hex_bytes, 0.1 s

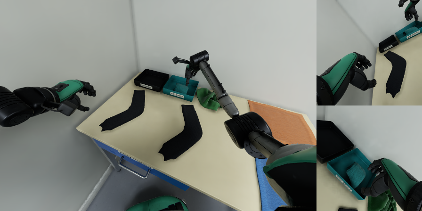R 191 390 620, 2 100 9, 17 -9 98, 62, tips 15 8 125, 21 85 126, 4 85 125, -12 85 122, -27 88 110. L -259 305 323, 3 92 38, -12 38 -92, 46, tips 15 -16 124, 21 -77 125, 4 -77 125, -12 -77 122, -27 -79 109. Base. Head -15 40. Camera 1331, 2 71 71, 100 -2 0

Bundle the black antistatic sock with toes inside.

7D27567D08258057DE5B7800800800800800800800800800800800800800800800800800800800800800853800800800800800800800800800800800800800800800800800800800800
